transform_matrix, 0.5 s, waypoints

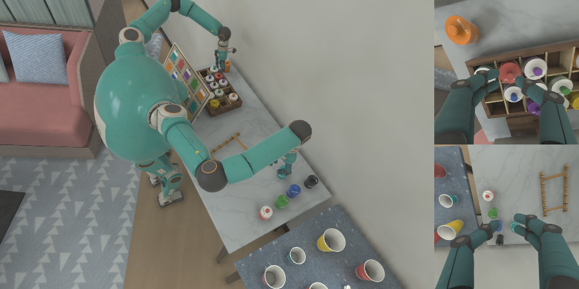R 333 -543 1109, -1 0 -100, 0 100 0, 25, tips 0 -21 145, 12 20 147, -12 20 147. L 510 209 901, 2 1 -100, -23 -97 -1, 27, tips 0 23 146, 12 -20 146, -12 -21 147. Base. Camera -145 -795 1970, 31 43 -85, 88 -46 9
right matrix: -1.000 0.000 -0.013 0.333 0.000 1.000 0.000 -0.543 0.013 0.000 -1.000 1.109; gripper: 0.025; thumb: 0.000 -0.021 0.145; index: 0.012 0.020 0.147; middle: -0.012 0.020 0.147
left matrix: 0.973 -0.230 0.022 0.510 -0.230 -0.973 0.007 0.209 0.020 -0.012 -1.000 0.901; gripper: 0.027; thumb: 0.000 0.023 0.146; index: 0.012 -0.020 0.146; middle: -0.012 -0.021 0.147
base: 0.000 0.000 0.000

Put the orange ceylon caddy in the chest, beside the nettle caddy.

right matrix: -1.000 0.000 0.001 0.334 0.000 1.000 -0.001 -0.542 -0.001 -0.001 -1.000 1.108; thumb: 0.000 -0.022 0.145; index: 0.012 0.021 0.147; middle: -0.012 0.021 0.147
left matrix: 0.840 0.542 0.006 0.576 0.542 -0.840 0.016 0.264 0.014 -0.010 -1.000 0.905; gripper: 0.025; thumb: 0.000 0.022 0.145; middle: -0.012 -0.022 0.146
base: 0.000 0.001 0.000
